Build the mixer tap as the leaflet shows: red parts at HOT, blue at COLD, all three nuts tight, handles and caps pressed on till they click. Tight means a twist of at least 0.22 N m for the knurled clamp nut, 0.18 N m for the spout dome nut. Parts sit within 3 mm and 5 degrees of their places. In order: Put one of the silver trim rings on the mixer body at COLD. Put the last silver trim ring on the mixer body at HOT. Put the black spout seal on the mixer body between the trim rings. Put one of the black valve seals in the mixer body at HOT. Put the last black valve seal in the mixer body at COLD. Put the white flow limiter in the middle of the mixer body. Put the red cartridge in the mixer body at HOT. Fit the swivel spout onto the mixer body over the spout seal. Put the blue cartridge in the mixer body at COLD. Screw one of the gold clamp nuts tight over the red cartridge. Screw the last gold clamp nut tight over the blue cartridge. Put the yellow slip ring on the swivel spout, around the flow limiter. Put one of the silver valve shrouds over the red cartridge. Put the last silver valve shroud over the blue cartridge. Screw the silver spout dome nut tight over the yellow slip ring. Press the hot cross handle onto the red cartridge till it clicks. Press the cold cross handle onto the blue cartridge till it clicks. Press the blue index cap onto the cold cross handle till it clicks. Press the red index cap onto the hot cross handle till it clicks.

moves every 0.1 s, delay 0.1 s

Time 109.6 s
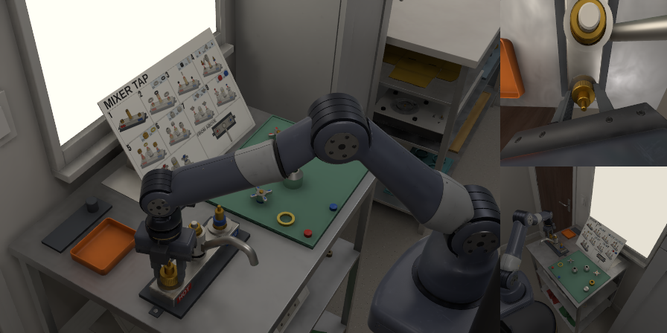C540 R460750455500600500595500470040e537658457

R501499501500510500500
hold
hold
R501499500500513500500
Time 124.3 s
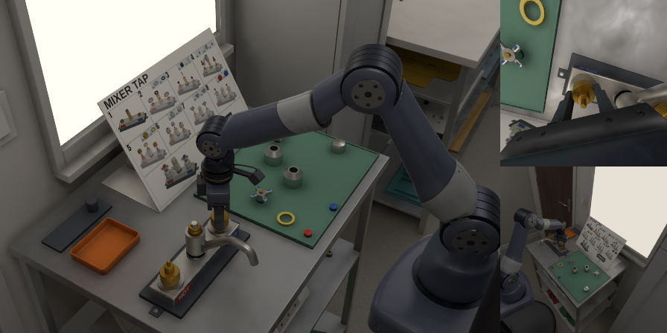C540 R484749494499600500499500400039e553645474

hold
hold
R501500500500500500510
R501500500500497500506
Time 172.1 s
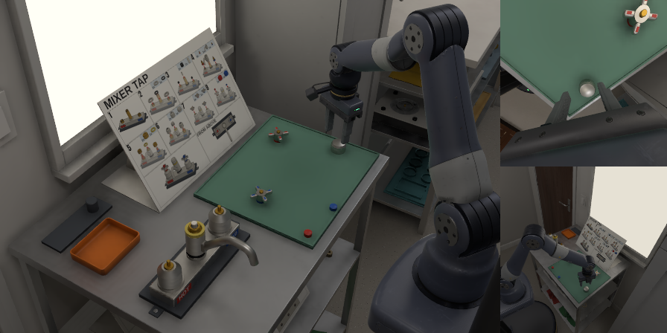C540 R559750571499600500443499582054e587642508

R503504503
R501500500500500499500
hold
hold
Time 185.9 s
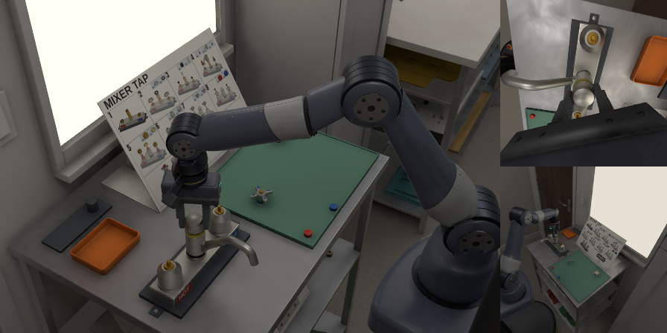C540 R472733474500600500404500530039e551645465

R501499500500559500500
R501499500501558500500
R501499500501558500500
R501499500500558500500
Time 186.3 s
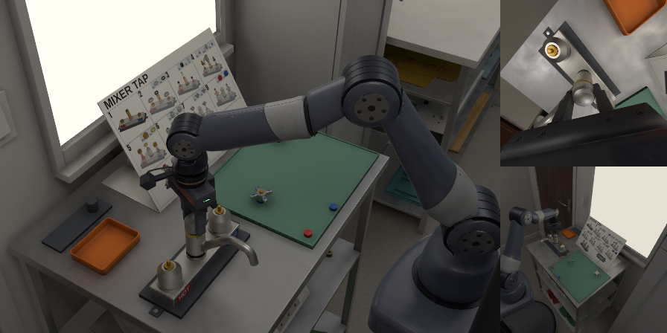C540 R472733474499600500452500588039e551645465

R501499500500559500500
R501499500501557500500
R501499500501558500500
R501499500501558500500
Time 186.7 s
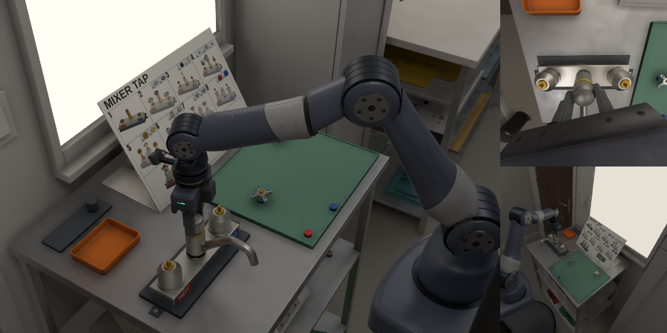C540 R472733474499600500547500588039e551645465

R501499500501558500500
R501499500501558500500
R501499500501559500500
R501499500501558500500
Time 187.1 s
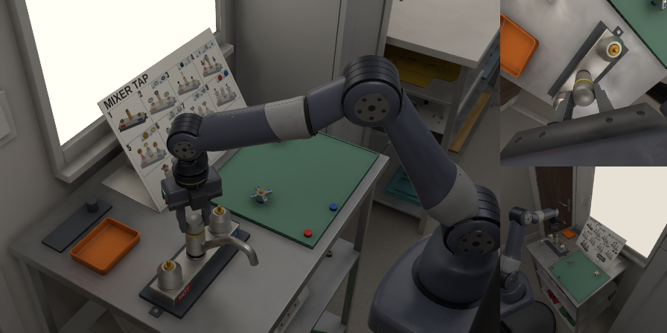C540 R472733474499600500598501519039e551645465

R501499500501558500500
R501499500500559499500
R501499500500558500500
R501499500500558500500
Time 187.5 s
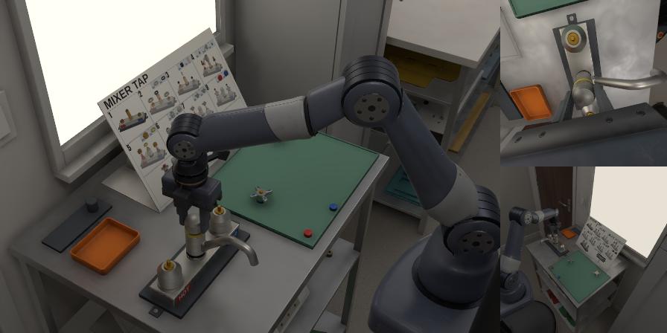C540 R472733474499600500578501437039e551645465

R501499500500559500500
R501499500500555500500
R501499500500533500500
R501499500500511500500
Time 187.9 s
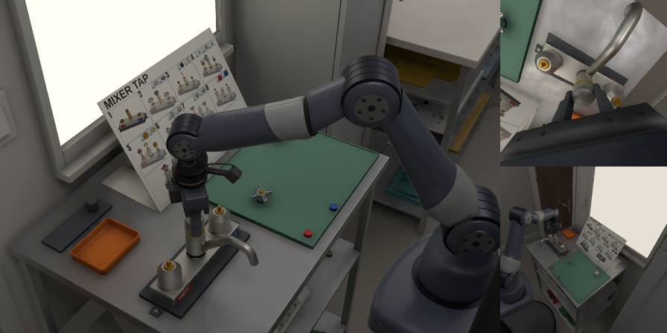C540 R472733474499600500519500402039e551645465

R501499500500502500500
hold
hold
R501499500500500500510
R501499500500496500507
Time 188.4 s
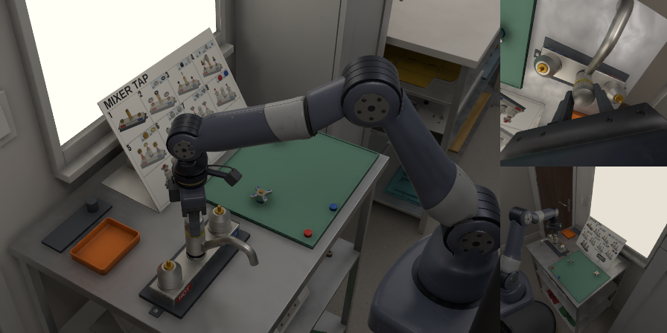C540 R472733474499600500515500401039e551645465

R501500500500476500500
R502500501500454499500
R502499501500443499500
R501499500500441500500
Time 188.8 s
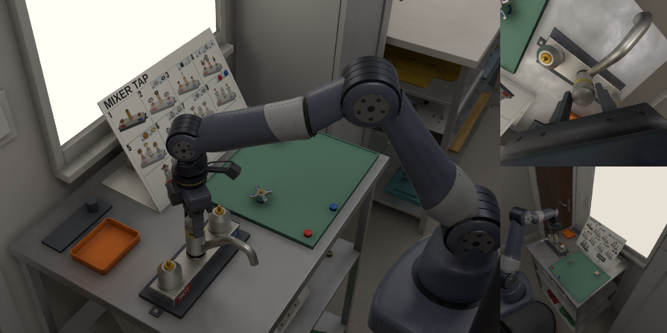C540 R472734474500600500547500412046e550645465

R501499500499442500500
R501499501499441500500
R501499501500442500500
R502499500500442500500
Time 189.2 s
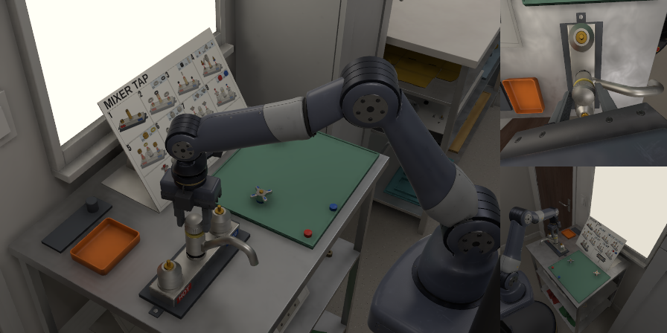C540 R472734474500600500600500492046e550645465

R502499500500442500500
R501499501499442500500
R501499501499441500500
R501499500500442500500
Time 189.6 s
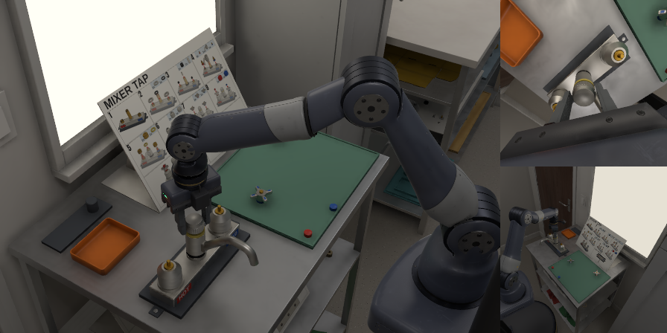C540 R472734474500600500577500564046e550645465

R502499500500442500500
R502499500500442500500
R501499501500441500500
R501499500500442500500
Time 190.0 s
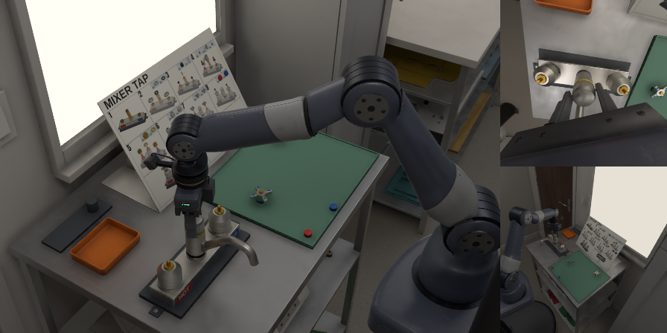C540 R472734474499600500500500600046e551645465

R501499500500442500500
R502499500500442500500
R501499501500441500500
R501499501500442500500
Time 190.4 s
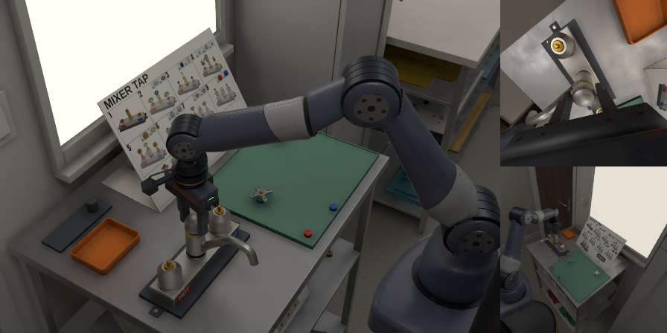C540 R472733474499600500423499564046e551645465

R501499500500442500500
R502499500500442500500
R502498500500441500500
R501498501500445500477
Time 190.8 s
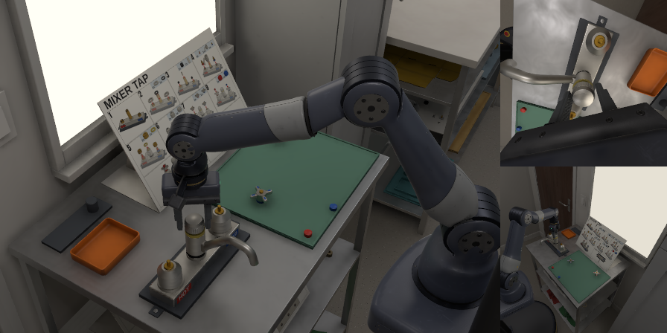C540 R472733474499600500402499482046e551645465

R501499501500465500500
hold
hold
R501500500499504500500
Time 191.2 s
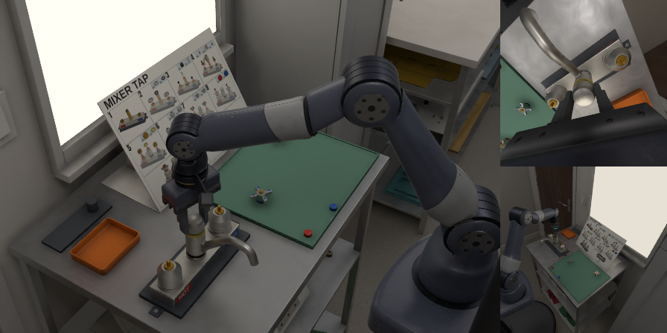C540 R472733474500600500424500435039e551645465

R501500500500524500500
R501500500500546500500
R501500500500557500500
R501500500500558500500
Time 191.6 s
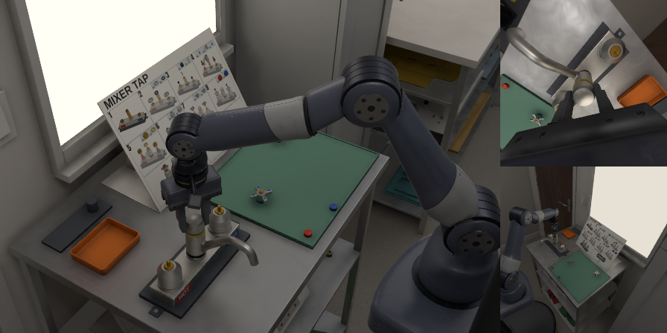C540 R472733474500600500406500465039e550645465

R501500500500559500500
R501500500501558500500
R501500500501558500500
R501500500500559500500
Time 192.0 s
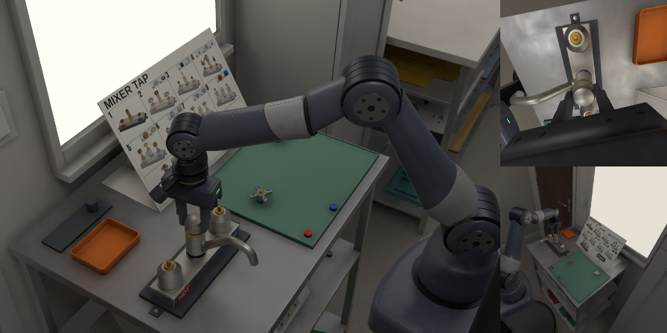C540 R472733474500600500413500550039e551645465

R501500500500558501500
R501500500500558501500
R501500500500559500500
R501500500501558500500
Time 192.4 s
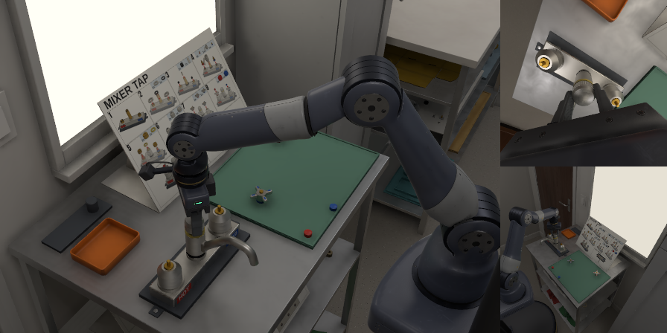C540 R472733474499600500483500599039e551645465

R501500500501559500500
R501500500501558500500
R501500500501559500500
R501500500501559500500
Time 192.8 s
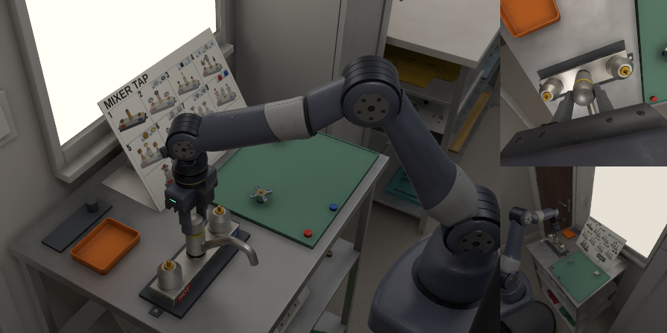C540 R472733474500600500565500576039e551645465

R501500500501558500500
R501500500501558500500
R501500500500558500500
R501500500500559500500
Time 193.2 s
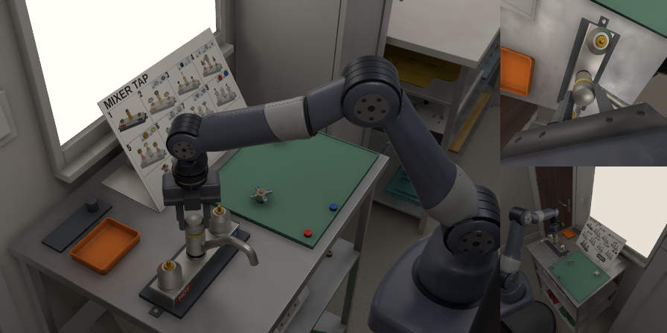C540 R472733474499600500600501499039e551645465

R501500500500558500500
R501500500500558500500
R501500500500558500500
R501500500500555500500
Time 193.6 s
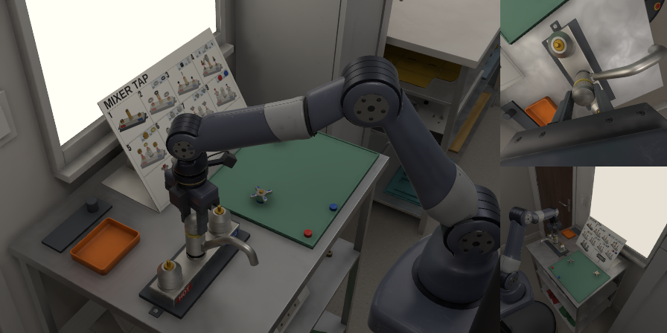C540 R472733474500600500563500422039e550645465

R501500500500534500500
hold
hold
hold
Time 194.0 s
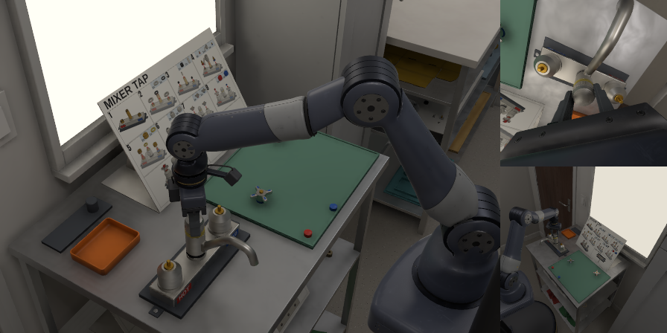C540 R472733474500600500515500401039e550645465

R501499500500500500510
R501499500500497500507
R501499500500476500500
R501499501500454500500
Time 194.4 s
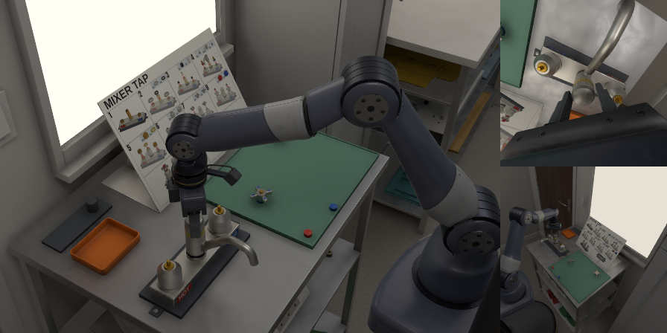C540 R472734474500600500521500402046e550645465

R501499501500443500500
R501499501500441500500
R501499500500442500500
R502499500500441500500
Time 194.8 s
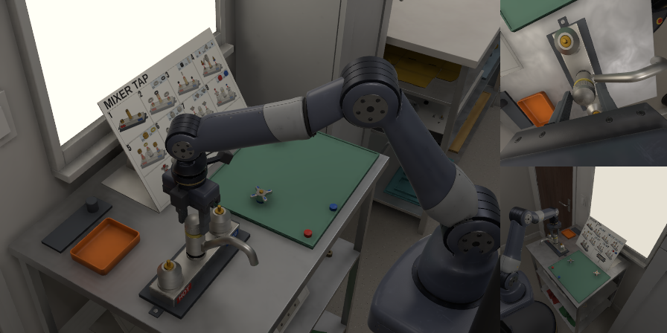C540 R472733474500600501586500450046e550645465

R502499500499441500500
R501499501499442500500
R501500501500443500500
R501500500500442500500
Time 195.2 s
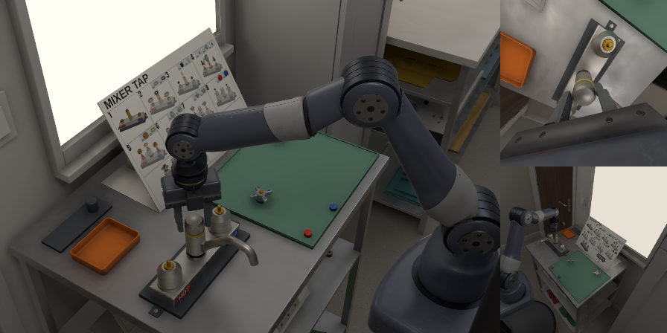C540 R472734474500600500594500535046e550645465

R502499500500441500500
R502499501500442500500
R501499501500442500500
R501499500499442500500
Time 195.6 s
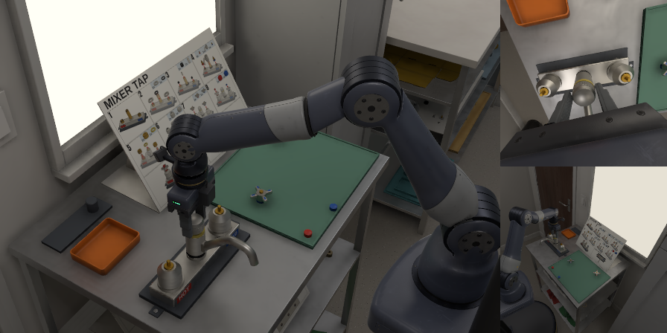C540 R472734474499600501532500595046e551645465

R501499500499442500500
R501499500500442500500
R502499500500441500500
R502499500500442500500
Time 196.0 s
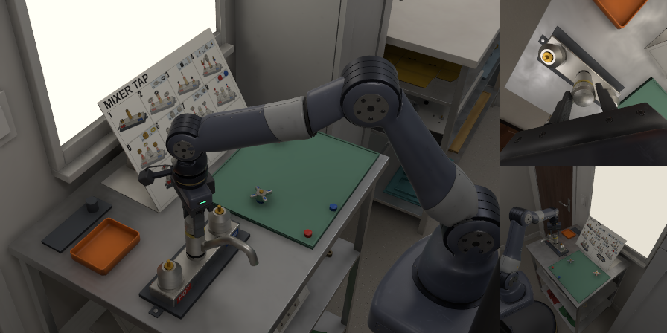C540 R472734474499600500439500579046e550645465

R501499501500442500500
R501500501500442500500
R501500500500442500500
R502499500500441500500
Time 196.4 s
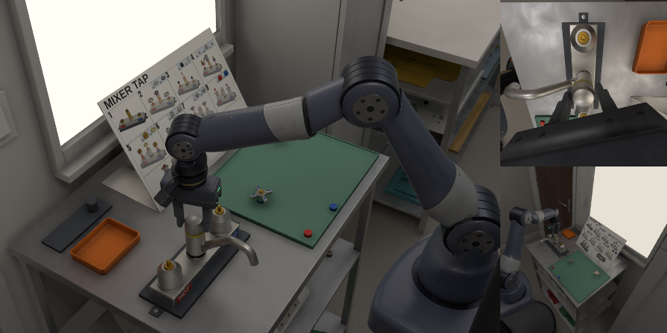C540 R472734474500600500401500515046e550645465

R502499500500442500500
R501499501499446500477
R501499501499465500500
hold
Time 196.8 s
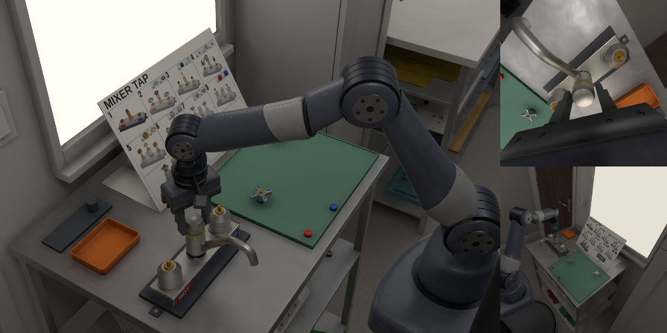C540 R472734474500600500421500438041e550645465

R501499500500498501500
R501499500500504501500
R501499500500525501500
R501499500500547501500
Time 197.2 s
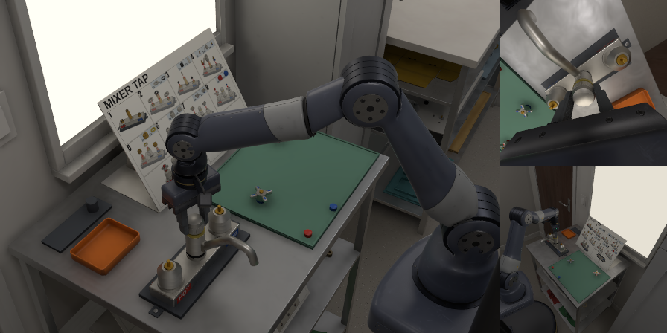C540 R472734474500600500419500441039e550645465

R501499500500556500500
R501499500500557500500
R501499500501558500500
R501499500501558500500
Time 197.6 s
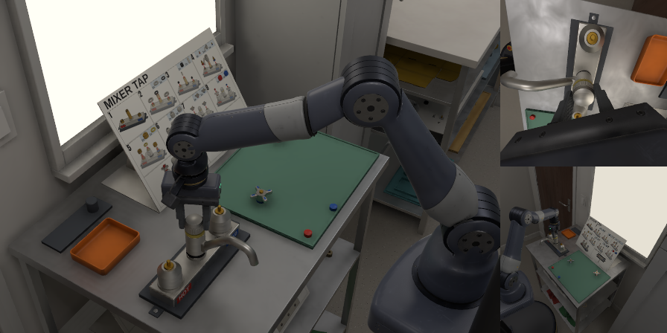C540 R472734474499600500402500520039e550645465

R501499500500557500500
R500499500500558501500
R500499500500558500500
R500499500501558500500
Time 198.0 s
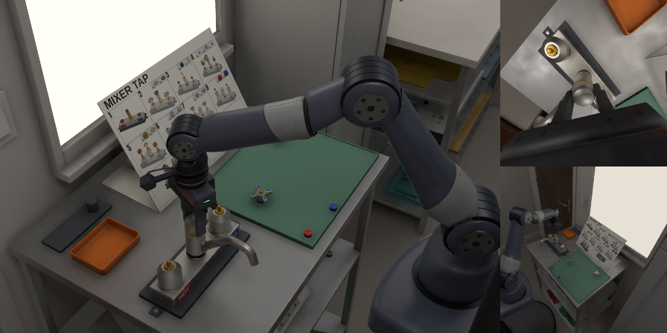C540 R472734474500600500452500588039e550645465

R500499500501559500500
R500499500501559501500
R500499500501559501500
R500499500501559501500
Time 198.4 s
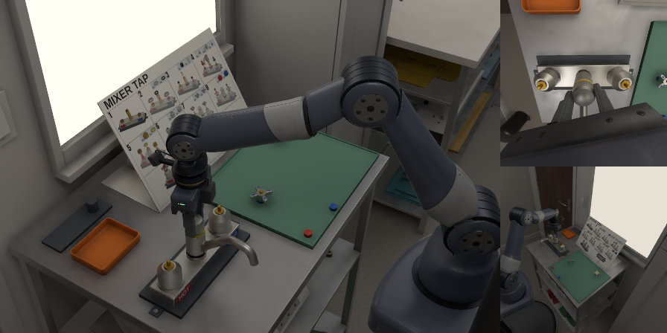C540 R472734474500600500538500592039e550645465

R500499500501558500500
R500499500501558500500
R501499500501557500500
R501499500501559500500
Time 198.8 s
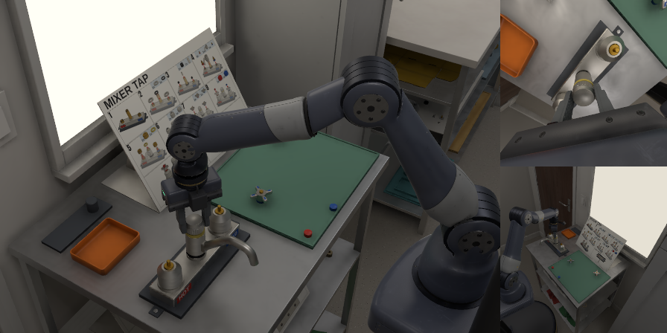C540 R472734474499600500598500520039e550645465

R501499500501559500500
R501499500500559500500
R501499500500558500500
R501499500500559500500
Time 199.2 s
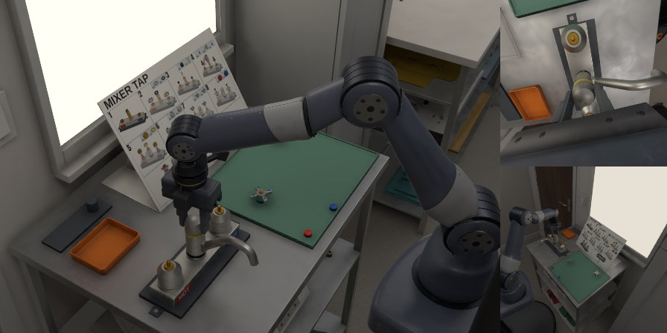C540 R472734474500600500584500446039e550645465

R501499500500559500500
R501499500500554500500
R501499500500535500500
hold
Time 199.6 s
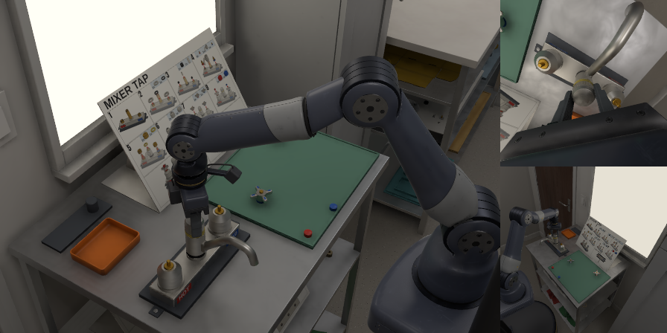C540 R472734474500600500519500402039e550645465

hold
hold
R501499500500500500510
R501499500500497500507
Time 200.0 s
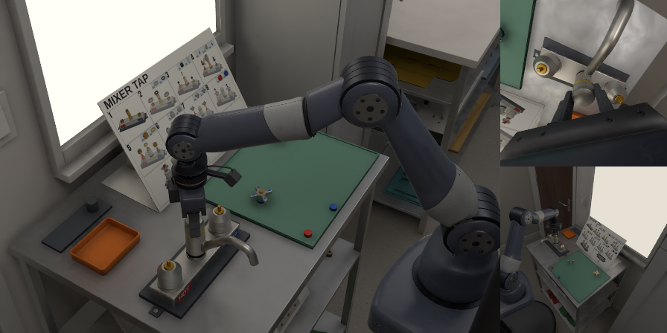C540 R472734474500600500514500401040e550645465

R501500501500476500500
R501500501500453500500
R502499501500444500500
R502499500500442500500
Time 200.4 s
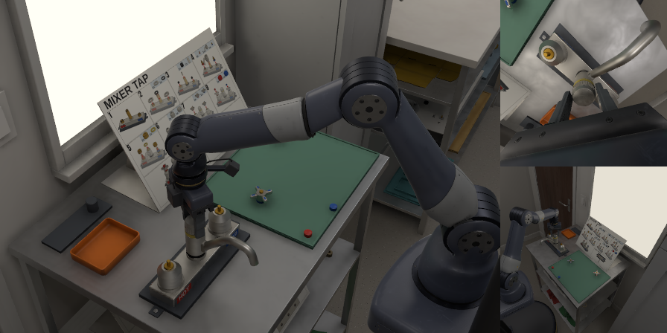C540 R472734474500600500557500418046e550645465

R501499500500442500500
R501499500500442500500
R502499501499442500500
R502499501499442500500
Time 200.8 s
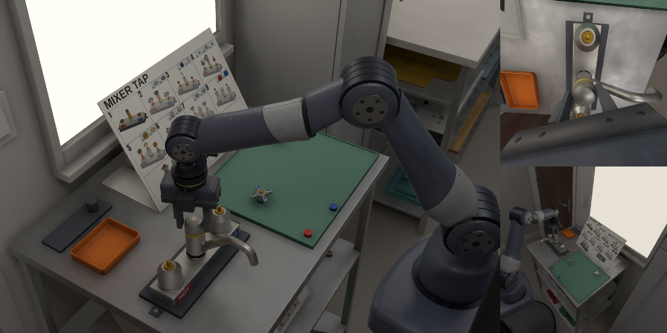C540 R472734474500600500600500503046e550645465

R501499501500442500500
R501499500500442500500
R501499500500442500500
R501499500499442500500
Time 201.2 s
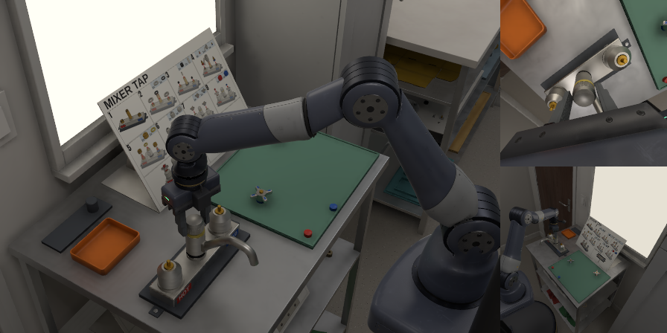C540 R472734474500600501570500572046e550645465

R501499500499442500500
R502499501500441500500
R502499500500441500500
R501499500500442500500
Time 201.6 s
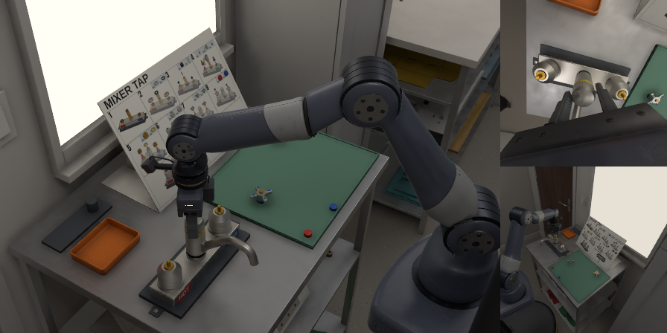C540 R472734474499600500490500599046e550645465

R501499500500441500500
R501499500500442500500
R502499500500442500500
R502500501500441500500
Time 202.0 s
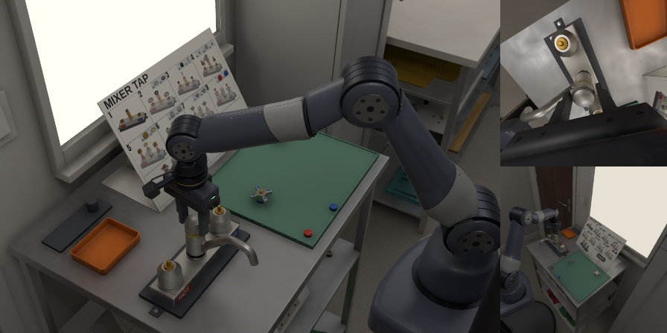C540 R472734474499600500417499555046e550645465

R501499501500442500500
R501499501499442500500
R501499500499441500500
R501499500500446500477
